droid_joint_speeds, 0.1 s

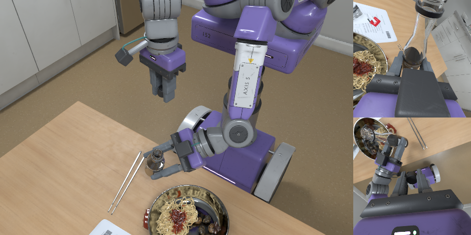R joints -3 62 38 62 -52 80 -127, 561 1 294, 0 0 -100, -17 -99 0, 27. L joints -15 78 -35 82 -54 -58 61, 652 31 134, 63 -65 -43, -49 -75 44, 46. Torso joints 256. Camera 1009 346 772, -58 -40 -71, -57 82 0

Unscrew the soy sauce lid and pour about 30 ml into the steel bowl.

[0.00, 0.00, 0.00, -0.01, 0.00, 0.00, 0.00, 1.00, 0.14, -0.01, 0.17, -0.04, -0.09, 0.07, 0.62, 0.61, 0.000]
